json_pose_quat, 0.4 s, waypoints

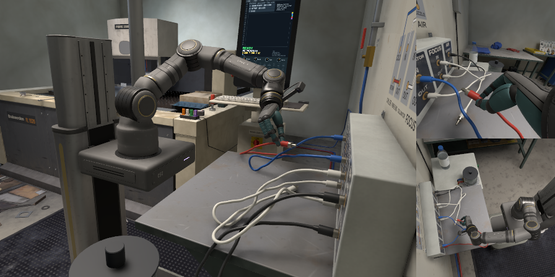R 510 8 118, 53 -30 -79, -43 -90 6, 0, tips 15 30 104, 13 47 106, 6 37 54. Base. Camera 633 -671 318, -41 87 -28, 90 44 3
{"arm": {"position": [0.510, 0.008, 0.118], "rotation": [0.097, 0.926, -0.198, 0.305], "gripper": 0.000, "thumb": [0.015, 0.030, 0.104], "index": [0.013, 0.047, 0.106], "middle": [0.006, 0.037, 0.054]}, "base": [0.000, 0.000, 0.000]}

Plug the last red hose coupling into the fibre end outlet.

{"arm": {"position": [0.579, 0.049, 0.079], "rotation": [0.030, 0.948, -0.005, 0.317], "thumb": [0.014, 0.039, 0.101], "index": [0.015, 0.036, 0.102]}}
